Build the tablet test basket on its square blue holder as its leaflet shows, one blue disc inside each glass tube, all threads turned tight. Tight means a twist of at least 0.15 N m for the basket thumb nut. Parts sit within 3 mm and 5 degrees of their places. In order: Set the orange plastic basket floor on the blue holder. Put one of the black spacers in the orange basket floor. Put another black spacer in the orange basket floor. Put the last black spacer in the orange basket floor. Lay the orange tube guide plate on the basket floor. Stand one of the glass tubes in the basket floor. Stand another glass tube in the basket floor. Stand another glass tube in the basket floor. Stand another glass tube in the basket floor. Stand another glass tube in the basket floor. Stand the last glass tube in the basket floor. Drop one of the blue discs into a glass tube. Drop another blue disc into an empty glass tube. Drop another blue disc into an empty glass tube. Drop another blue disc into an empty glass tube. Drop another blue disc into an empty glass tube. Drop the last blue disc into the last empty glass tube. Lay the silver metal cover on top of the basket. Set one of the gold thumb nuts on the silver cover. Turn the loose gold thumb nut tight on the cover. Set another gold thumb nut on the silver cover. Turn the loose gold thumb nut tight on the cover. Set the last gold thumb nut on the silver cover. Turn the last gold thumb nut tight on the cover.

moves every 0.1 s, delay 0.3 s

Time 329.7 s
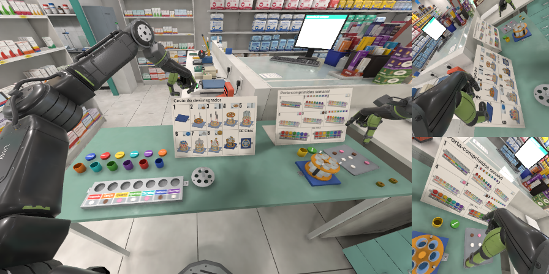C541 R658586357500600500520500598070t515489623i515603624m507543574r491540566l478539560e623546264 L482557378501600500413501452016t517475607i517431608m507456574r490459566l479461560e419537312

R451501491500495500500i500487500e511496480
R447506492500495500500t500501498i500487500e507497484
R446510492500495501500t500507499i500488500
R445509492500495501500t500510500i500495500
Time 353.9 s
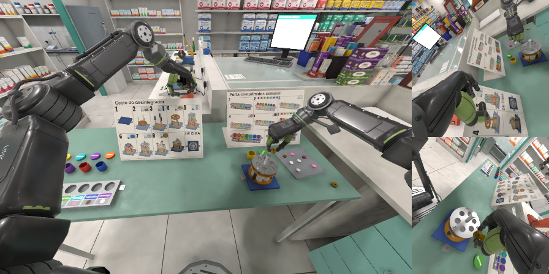C542 R573602348501600501400501496009t515530623i515564625m507545563r490543556l478542551e611552279 L482558378502600500413501452016t517475607i517431608m507456574r490459566l479461560e419537311

R498505499
hold
hold
hold
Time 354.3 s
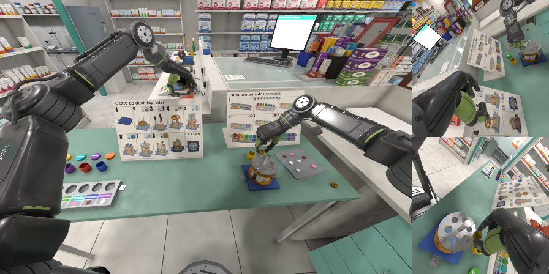C541 R565606349500600501400500493009t515530623i515564625m507545563r490543556l478542551e608554282 L482558378502600500413501452016t517475607i517431608m507456574r490459566l479461560e419537312

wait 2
R502500498
hold
R501499498
hold
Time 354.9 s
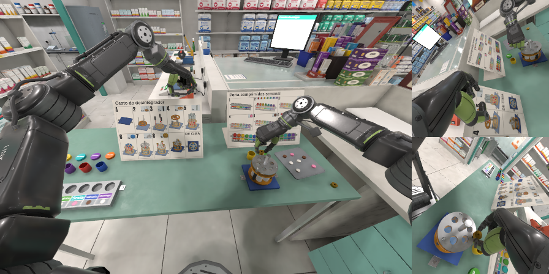C541 R564606349500600501400500493009t515530623i515564625m507545563r490543556l478542551e608554282 L482558378502600500413501452016t517475607i517431608m507456574r490459566l479461560e419537312

hold
R500499499
R500500499
R500502498
R500503498
R500504498
R500504499
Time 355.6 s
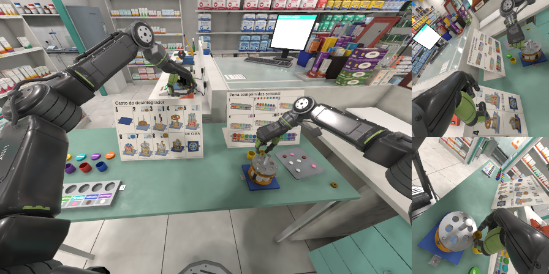C541 R565607349500600501400500493009t515530623i515564625m507545563r490543556l478542551e608554281 L482558378502600500413501452016t517475607i517431608m507456574r490459566l479461560e419537312

R500503499
hold
hold
R500498498
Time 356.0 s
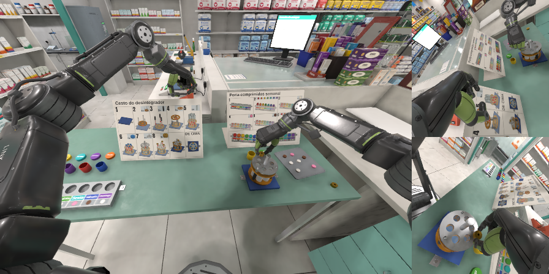C541 R565609349500600501400500493009t515530623i515564625m507545563r490543556l478542551e608555281 L482558378502600500413501452016t517475607i517431608m507456574r490459566l479461560e419537312

Rt500508498i501492498
Rt500499500i500501500m500500502r500499501l500500501
Rt500495500i500505500m500500503r500499502l500499502
Rt496496500i504504500r500499503
Rt490499500i509501500m500500503l501499502
Rt486504500i513496500r500500502l501500502
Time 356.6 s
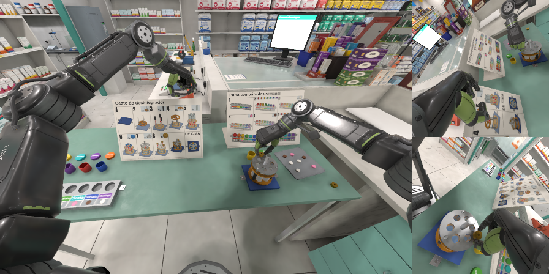C541 R565609349500600501400500493011t515529624i515565625m507545564r490542556l478542551e608556281 L482558378502600500413501452016t517475607i517431608m507456574r490459566l479461560e419537311

Rt487507500i512493500
Rt495508500i506492500m500500501r500500501
Rt503509500i499491499m500500501r500500501l500500501
Rt508510499i495490498
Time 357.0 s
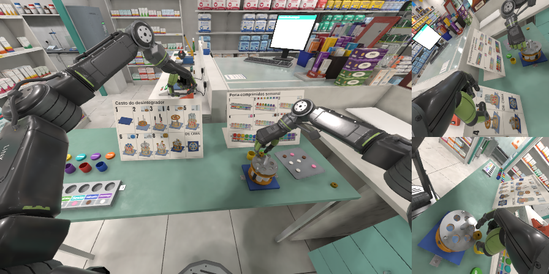C541 R565609349500600501400500493012t503528624i527566625m507545567r490542559l478541554e608556281 L482558378502600500413501452016t517475607i517431608m507456574r490459566l479461560e419537312

Rt509507500i495493498m500500501r500500501
Rt508506499i496495498
Rt508505499i495495498
Rt509505498m500500501l501500501
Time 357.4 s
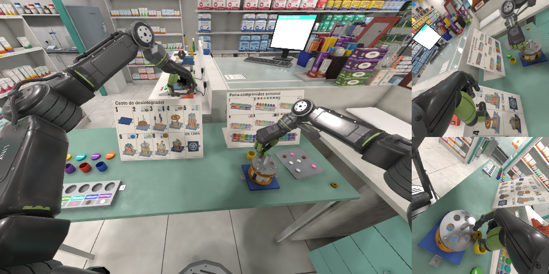C541 R565609349500600501400500493000t502536624i528557625m507545568r490542560l478541555e608556281 L482558378502600500413501452016t517475607i517431608m507456574r490459566l479461560e419537311

Rt510505498i495495497
Rt510506498i494495497
Rt511507498i494494497
Rt510508497i495493497
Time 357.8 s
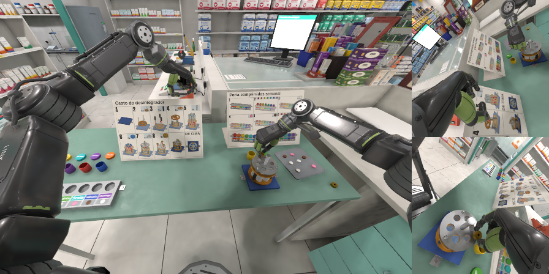C541 R565609349500600501400500493003t505534624i525559625m507545569r490542561l478541556e608556281 L482558378502600500413501452016t517475607i517431608m507456574r490459566l479461560e419537312

Rt509509497i496492497
Rt505500500i497501500
Rt502498500i498503500
Rt501495500i500505500
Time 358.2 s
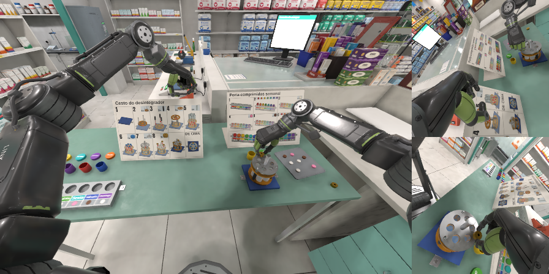C541 R565609349500600501400500493008t512531624i518563625m507545570r490542561l479541556e608556281 L482558378502600500413501452016t517475607i517431608m507456574r490459566l479461560e419537312

Rt499496500i502504500
Rt493499500i507501500r500500501
Rt487503500i511497500
Rt486507500i513493500
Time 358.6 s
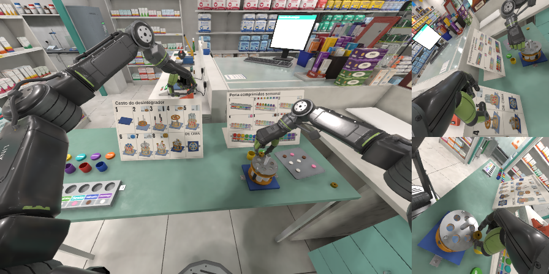C541 R565609349500600501400500493014t515527624i515567625m507545570r490542561l479541556e608556281 L482558378502600500413501452016t517475607i517431608m507456574r490459566l479461560e419537312

Rt491508500i508493500
Rt499509499i502492499
Rt506510499i496491498
Rt508510498i494490497
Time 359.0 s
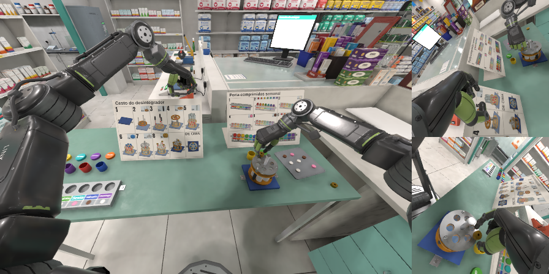C541 R565609349500600501400500493009t501530624i529564625m507545570r490542562l479541556e608556281 L482558378502600500413501452016t517475607i517431608m507456574r490459566l479461560e419537312

Rt508505499i495494498
Rt508505499
Rt509505499i496495498
R500499499t509505499i495495498
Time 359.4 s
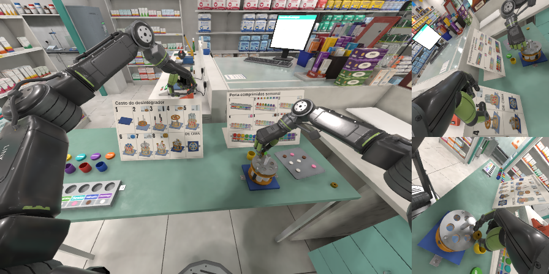C541 R565609349500600501400500493000t502537623i527558624m507545570r490542562l479541556e608556281 L482558378502600500413501452016t517475607i517431608m507456574r490459566l479461560e419537312

Rt510506498i494495497
Rt511506498
Rt511508497i495493497
Rt510509497i496492498
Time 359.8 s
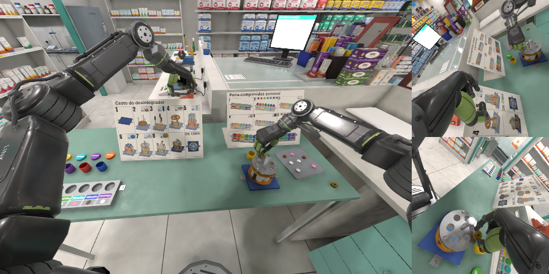C541 R565609349500600501400500493004t505533624i524560625m507545570r490542562l479541556e608556281 L482558378502600500413501452016t517475607i517431608m507456574r490459566l479461560e419537312

hold
Rt503499500i498502500
Rt501496500i499505500
Rt500495500
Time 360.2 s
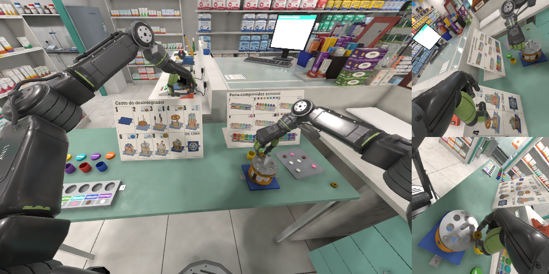C541 R565609349500600501400500493009t513531624i517563625m507545570r490542562l479541556e608556281 L482558378502600500413501452016t517475607i517431608m507456574r490459566l479461560e419537311

Rt495497500i504503500
Rt490501500i510499500
Rt486505500i513495500
Rt488507500i511493500
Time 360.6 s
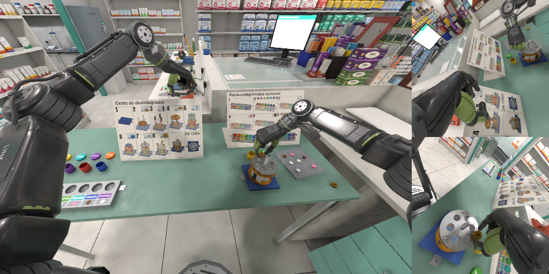C541 R565609349500600501400500493015t514527624i516568625m507545570r490542562l479541556e608556281 L482558378502600500413501452016t517475607i517431608m507456574r490459566l479461560e419537312

Rt496508499i505492499
Rt504510499i498491498
Rt508511499i494490498
Rt509506500
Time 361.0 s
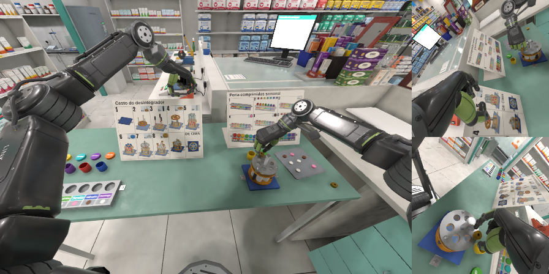C541 R565609349500600501400500493008t499531624i530563625m507545570r490542562l479541556e608556281 L482558378502600500413501452016t517475607i517431608m507456574r490459566l479461560e419537312

hold
Rt508505499i496495498
Rt509505498i495495497
Rt510505498i495495497
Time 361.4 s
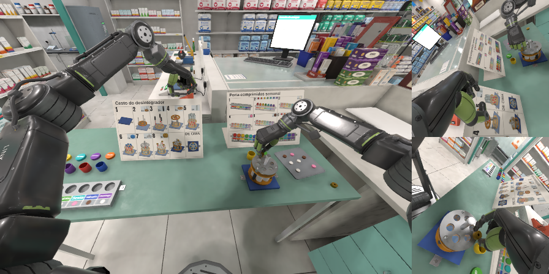C541 R565609349500600501400500493000t503536624i527558625m507545570r490542562l479541556e608556281 L482558378502600500413501452016t517475607i517431608m507456574r490459566l479461560e419537312

Rt510506498i494494497
Rt510507497i494494497
Rt510508497i495493497
Ri497492497
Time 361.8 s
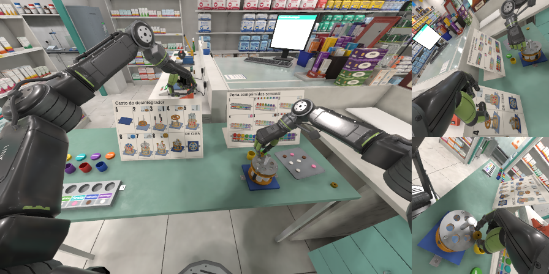C541 R565609349500600501400500493005t507533624i523561625m507545570r490542562l479541556e608556282 L482558378502600500413501452016t517475607i517431608m507456574r490459566l479461560e419537312

Rt503499500i497501500
Rt502497500i499504500
Rt501495500i499505500
Rt498497500i503504500
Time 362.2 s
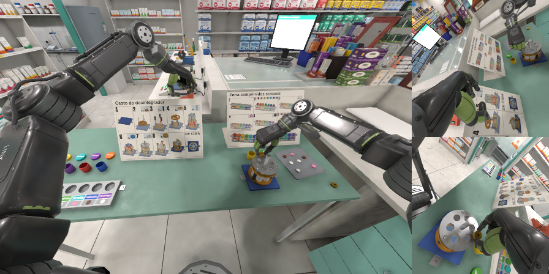C541 R565609349500600501400500493009t514530624i516563625m507545570r490542562l479541556e608556281 L482558378502600500413501452016t517475607i517431608m507456574r490459566l479461560e419537311

Rt492499500i508501500
Rt487504500i513496500
Rt486507500i512493500
Rt492508500i507493500
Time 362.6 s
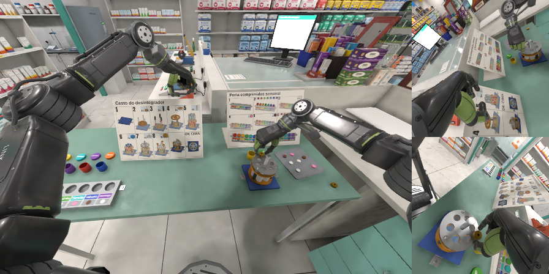C541 R565609349500600501400500493015t514526624i517568625m507545570r490542562l479541556e608556281 L482558378502600500413501452016t517475607i517431608m507456574r490459566l479461560e419537312

Rt501509499i500492499
Rt507510499i495490498
Rt508510499i494490498
Rt508505500i496494499
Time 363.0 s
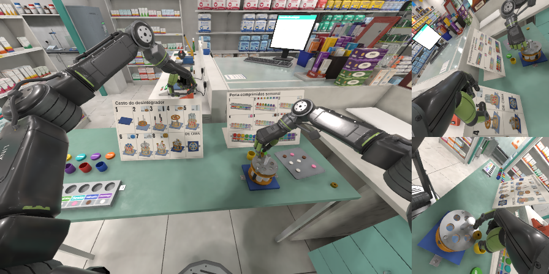C541 R565609349500600501400500493005t499533624i530561625m507545570r490542562l479541556e608556281 L482558378502600500413501452016t517475607i517431608m507456574r490459566l479461560e419537312

Rt508505499i496495498
Rt510505499i496495497
Rt510505498i495495497
Rt510506498i494495497
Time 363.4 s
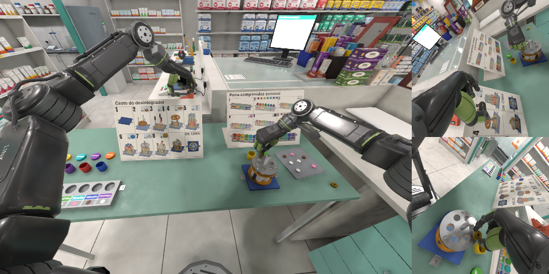C541 R565609349500600501400500493000t502536624i527558625m507545570r490542562l479541556e608556282 L482558378502600500413501452016t517475607i517431608m507456574r490459566l479461560e419537312

Rt510507497i494494497
Rt510508497i495493497
Rt509509497i496492497
Ri498492498
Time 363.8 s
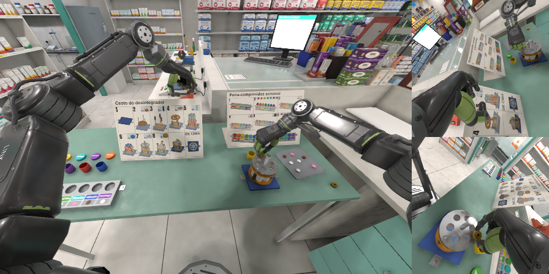C541 R565609349500600501400500493006t508532624i522562625m507545570r490542562l479541556e608556281 L482558378502600500413501452016t517475607i517431608m507456574r490459566l479461560e419537311

Rt503498500i498503500
Rt501495500i499505500
Rt500495500i501505500
Rt494498500i506502500
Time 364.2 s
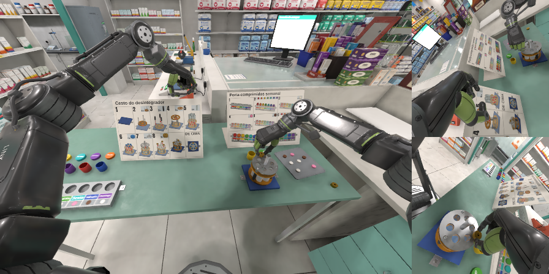C542 R565609349500600501400500493009t514531624i516563625m507545570r490542562l479541556e608556281 L482558378502600500413501452016t517475607i517431608m507456574r490459566l479461560e419537311

Rt488502500i511498500
Rt486506500i513494500
Rt490508500i509493500
Rt498508499i503492499
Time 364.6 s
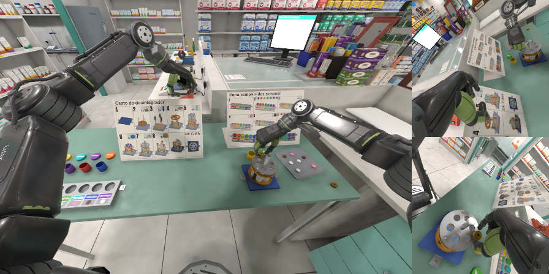C541 R565609349500600501400500493015t511526624i519568625m507545570r490542562l479541556e608556282 L482558378502600500413501452016t517475607i517431608m507456574r490459566l479461560e419537312

Rt505510499i497491498
Rt508510499i494490498
Rt508506500i495494499
hold
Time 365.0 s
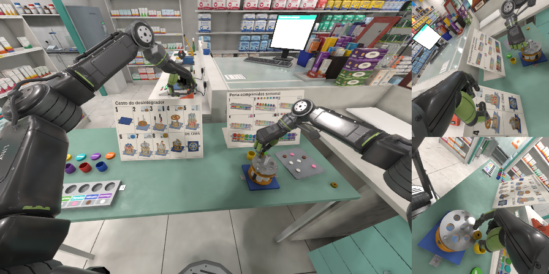C541 R565609349500600501400500493002t500535623i530559624m507545570r490542562l479541556e608556281 L482558378502600500413501452016t517475607i517431608m507456574r490459566l479461560e419537312

Rt509505499i496495498
Rt509505498i495495497
Rt510505498i494495497
Rt510506497i494494497
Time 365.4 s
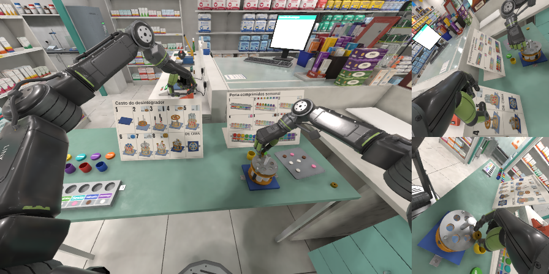C541 R565609349500600501400500493001t503535624i526558625m507545570r490542562l479541556e608556282 L482558378502600500413501452016t517475607i517431608m507456574r490459566l479461560e419537312

Rt510507497i495493497
Rt509509497i496492497
Rt508509497
Rt503499500i498502500
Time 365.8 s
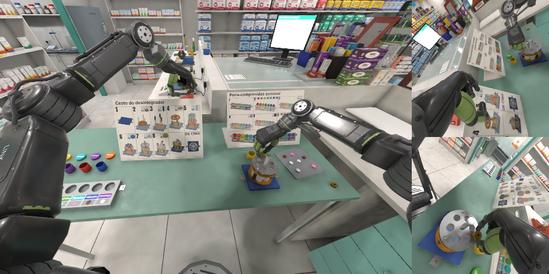C541 R565609349500600501400500493007t509532624i520562625m507545570r490542562l479541556e608556282 L482558378502600500413501452016t517475607i517431608m507456574r490459566l479461560e419537312

Rt501496500i499505500
Rt501495500i500505500
Rt497497500i504503500
Rt491500500i509500500
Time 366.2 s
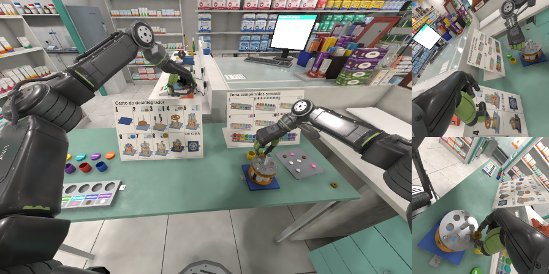C542 R565609349500600501400500493010t514529624i516564625m507545570r490542562l479541556e608556281 L482558378502600500413501452016t517475607i517431608m507456574r490459566l479461560e419537311

Rt486505500i513496500
Rt487507500i512493500
Rt494508500i506493500
Rt502509500i498491499
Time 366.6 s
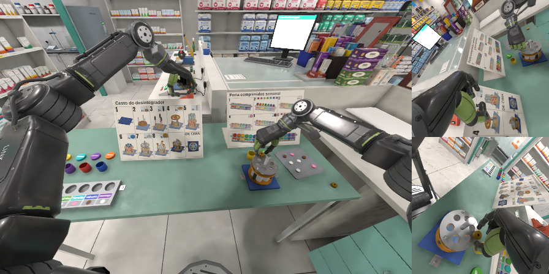C541 R565609349500600501400500493015t509526624i522567625m507545570r490542562l479541556e608556281 L482558378502600500413501452016t517475607i517431608m507456574r490459566l479461560e419537312

Rt507511499i494490498
Rt509507499
Ri496494498
Rt509505499i496495498
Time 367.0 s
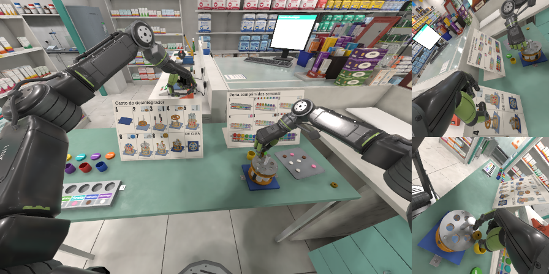C541 R565609349500600501400500493001t501536624i529558625m507545570r490542562l479541556e608556281 L482558378502600500413501452016t517475607i517431608m507456574r490459566l479461560e419537312

Rt509505499i495495498
Rt510505498i495495497
Rt510506498i494494497
Rt510507497i494494497
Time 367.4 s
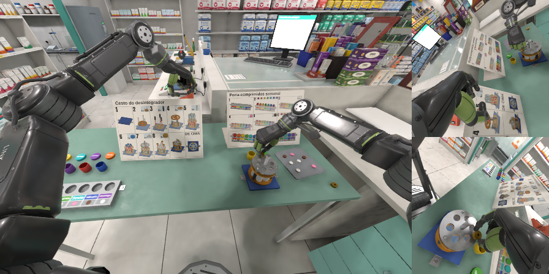C541 R565609349500600501400500493002t504535624i526559625m507545570r490542562l479541556e608556281 L482558378502600500413501452016t517475607i517431608m507456574r490459566l479461560e419537312

Rt510508497i495493497
Ri497492497
Rt503500500i497501500
Rt502497500i499504500
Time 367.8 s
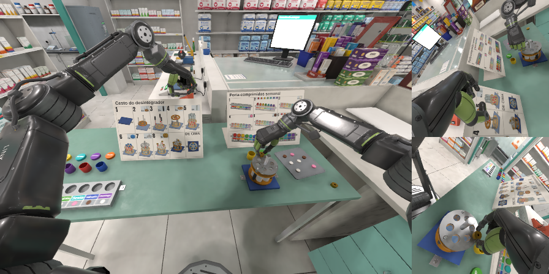C541 R565609349500600501400500493008t510531624i519562625m507545570r490542562l479541556e608556281 L482558378502600500413501452016t517475607i517431608m507456574r490459566l479461560e419537311

Rt501495500i499505500
Rt499496500i502504500
Rt493499500i507501500
Rt488504500i512497500
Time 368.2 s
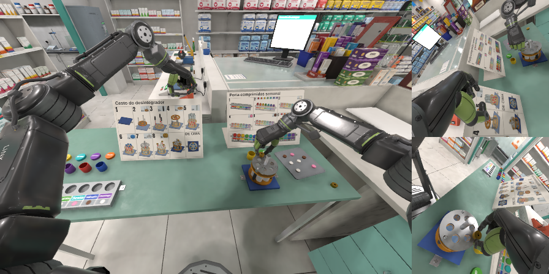C541 R565609349500600501400500493012t514528624i515565625m507545570r490542562l479541556e608556281 L482558378502600500413501452016t517475607i517431608m507456574r490459566l479461560e419537311

Rt486507500i513494500
Rt491508500i508493500
Rt499508499i501492499
Rt506510499i496490498
